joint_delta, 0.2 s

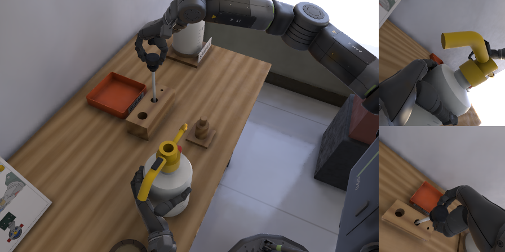R joints 103 26 -89 59 -104 67 -148, 689 -181 251, 1 0 -100, 100 7 0, 35, tips 15 22 124, 24 71 125, 6 73 125, -9 40 59, -21 40 54. L joints 20 43 -34 104 126 -17 9, 488 94 132, 5 -100 0, -100 -5 -1, 96, tips 15 19 120, 20 -114 119, 4 -113 121, -12 -112 119, -28 -105 102. Torso joints 284. Base. Camera 299 421 821, 24 -58 -78, -89 -45 6

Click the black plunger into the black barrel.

R536482514465522537470485t501522494i498488497m500486496r500501499l500501499 L501500499500501500502500t499494502i500501501m501501500r500502501l500499499 B500500500
